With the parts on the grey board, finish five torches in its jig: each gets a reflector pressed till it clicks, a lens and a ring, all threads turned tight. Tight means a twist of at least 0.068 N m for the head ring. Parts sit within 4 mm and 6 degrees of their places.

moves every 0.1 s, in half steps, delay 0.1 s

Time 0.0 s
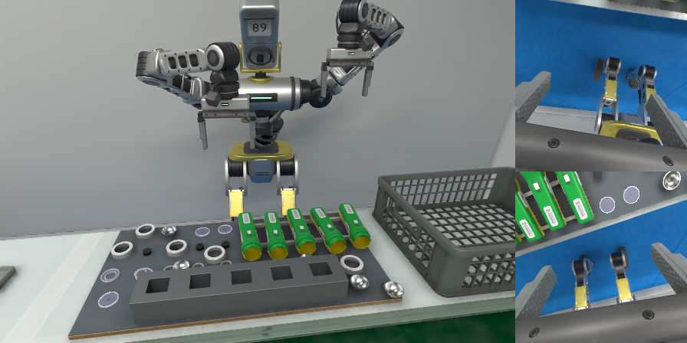C526 R479567426500600500400500499110e423523471 L561544467500600500400500499110e607502521

hold
B504500501
B514500504
B528500508
B541500511
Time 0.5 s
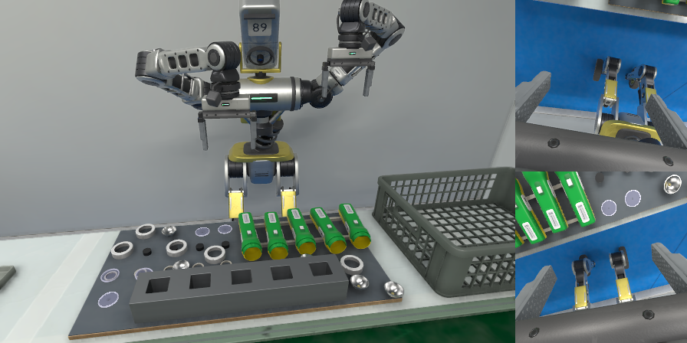C526 R480567423500600499400500498110e424523468 L562544464500600500400500498110e607502520

B551501513
B558501515
B561501516
B560501517
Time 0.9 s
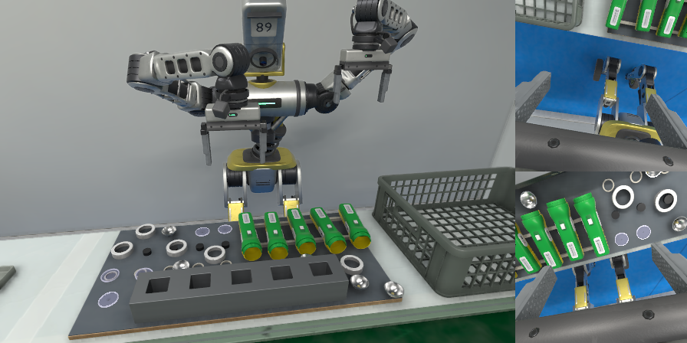C526 R486567399500600500400500494110e428523444 L566544443500600500400500494110e609502503

B556501516
B549501513
B538500510
B526500507
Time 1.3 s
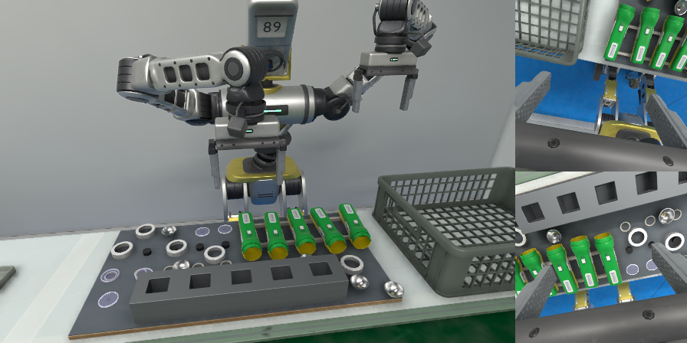C526 R494567374500600500401500489110e433523416 L572544422500600500401500489110e612502483

B512500504
hold
hold
hold
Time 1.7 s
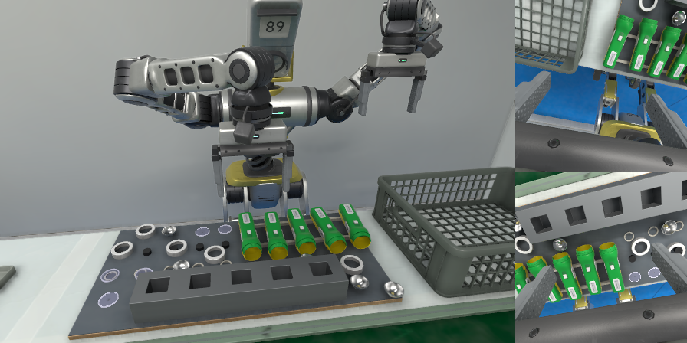C526 R496567370500600500401500488110e435523408 L573544419500600500401500488110e613502477

hold
hold
hold
hold
R500494500 L500494500
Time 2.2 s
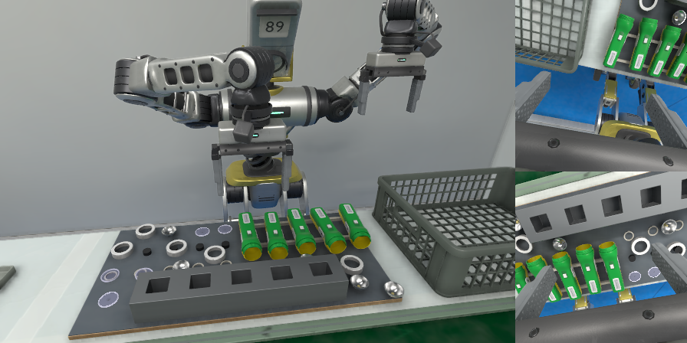C526 R495567370500600500401500488110e435523409 L573544419500600500401500488110e613502478

R500482500e500482500 L500482500e500482500
R500466500e500464500 L500466500e500464500
R500454500e500456500 L500454500e500456500
R500450500e502456500 L500450500e498456500
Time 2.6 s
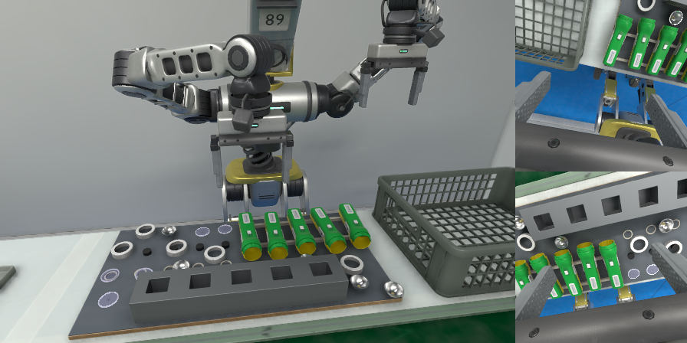C526 R495562370500600500401500488110e435519409 L573539419500600500401500488110e613498478

R500452500e502456500 L500452500e498456500
R500456500e500456500 L500456500e498458500
R500460500e500460500 L500460500e500460500
R500464500e500462500 L500462500e500460500
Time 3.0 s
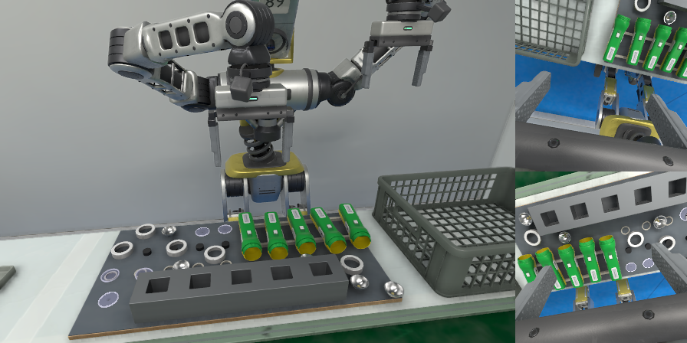C526 R495551370500600500401500488110e436509409 L573528419500600500401500488110e612488478

R500462500e500460500 L500462500e500460500
R500462500e500460500 L500464500e500460500
R500472500e499464498 L500472500e504464499
R500488500e499480498 Le504478499
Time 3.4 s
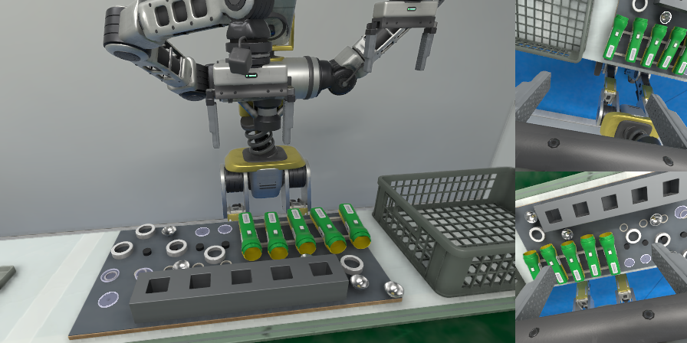C526 R495543370500600500401500488110e436500409 L573520419500600500401500488110e612480478

R500498500
L500500500
hold
hold
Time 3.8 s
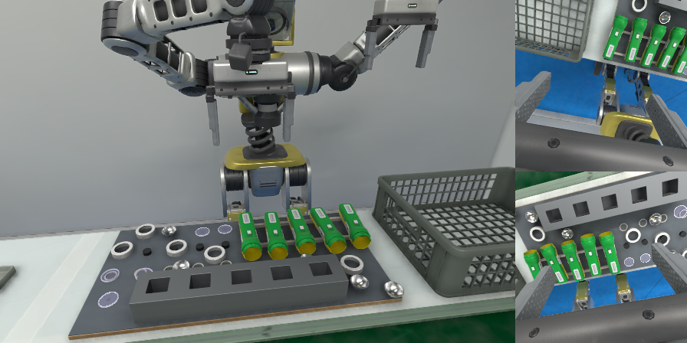C526 R495542370500600500401500488110e435498408 L573519419500600500401500488110e613477478

hold
R502500500
R505500503502502499500
R510502509505504495500
R513504513506506491500
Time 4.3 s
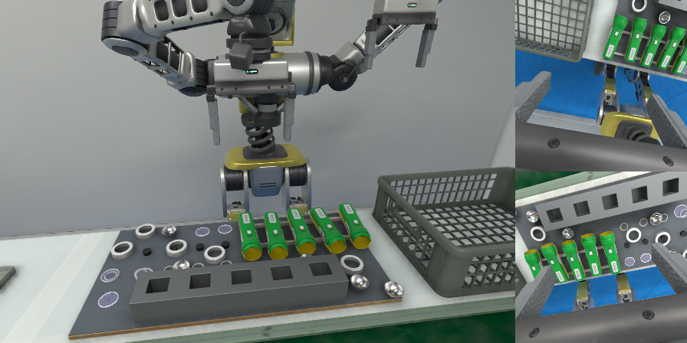C526 R496542370501600500401501489110e436498408 L573519419500600500401500488110e613477478

R519506517509508490500e495498503
R524506520511508486500e500496502
R531504526514512485500e498498501
R534502531519514482500e498502500
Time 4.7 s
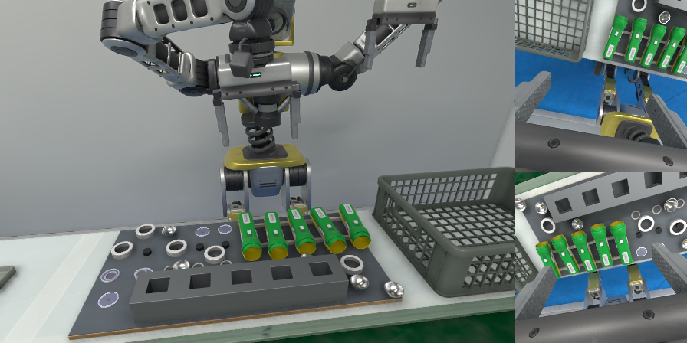C526 R500543373509599507401509495110e435498408 L573519419500600500401500488110e613477478

R537500533521518480500e498502500
R543498535525522479500e496504499
R548492540528524478500e496500499
R550488542532526477500e496502499
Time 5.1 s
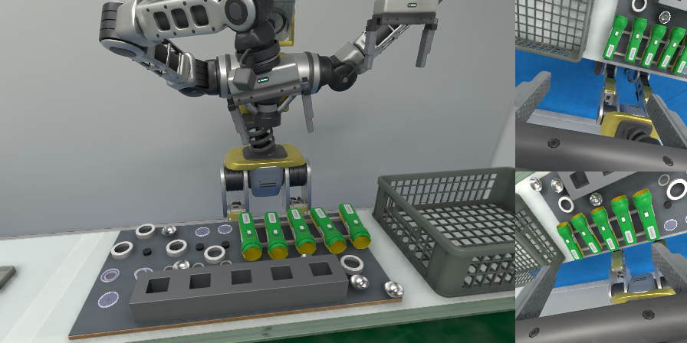C526 R509544381525595520403523511110e434498408 L573519419500600500401500488110e613477478

R552484541538530476500e496502501
R554478539542534477500e494504501
R557468538546536478500e494504501
R555462536552538479500e494506499
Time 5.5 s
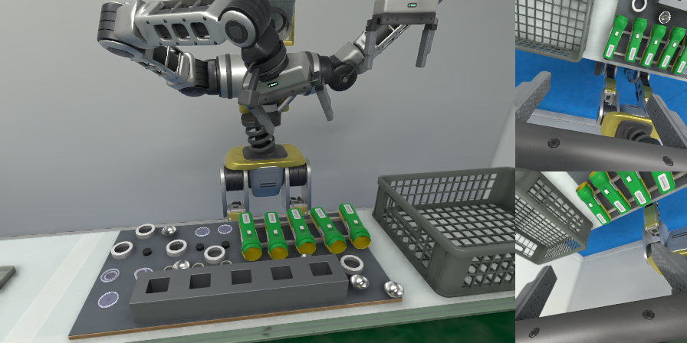C526 R520540390547581536414532540110e434499408 L573519419500600500401500488110e613477478

R555456529558542481500e494502501
R555452521563546484500e492504500
R553448512571546486500e492508498
R549448503576548489500e495510497
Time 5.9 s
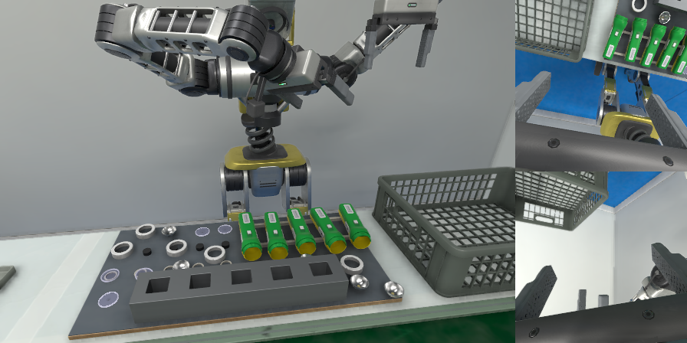C526 R532531396570554546437518575110e432499408 L573519419500600500401500488110e613477478

R545452490584548493500e494508499
R540456479590548494500e494508499
R536464467595548498500e495510497
R529474455600546501500e495512497
